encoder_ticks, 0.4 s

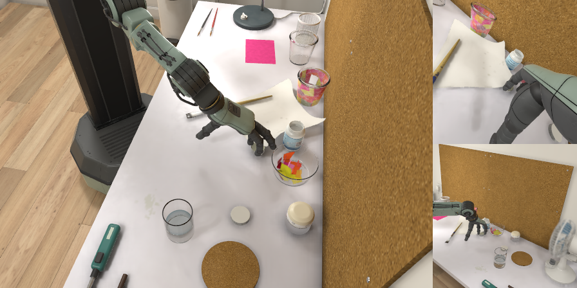R joints 0 34 59 27 -75 -55, 723 105 37, -7 -4 -100, 60 80 -7, 115, tips 17 -37 136, 26 106 153, 5 167 137, -16 125 145. Torso joints 642. Camera 1231 -293 786, -53 36 -77, 55 83 1
2042,2438,2718,2361,1195,1423,115,17,-37,136,26,106,153,5,167,137,-16,125,145,642

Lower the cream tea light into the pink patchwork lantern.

2035,2447,2684,2339,1198,1427,115,18,-37,137,28,105,153,5,167,137,-16,125,145,641
